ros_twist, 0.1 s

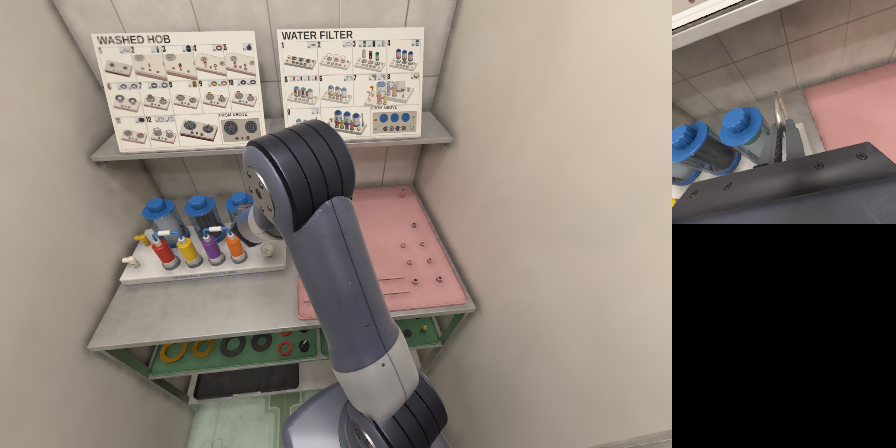R 654 45 217, 84 -28 -47, -32 -95 0, 8. Base. Camera 14 119 738, 65 -30 -70, -43 -90 0

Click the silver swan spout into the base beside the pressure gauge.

twist: {linear: {x: 0.000, y: 0.000, z: 0.000}, angular: {x: 0.00, y: 0.00, z: 0.00}}
gripper: {position: 0.000}
cmd_vel: {linear: {x: 0.000, y: 0.000}, angular: {z: 0.00}}
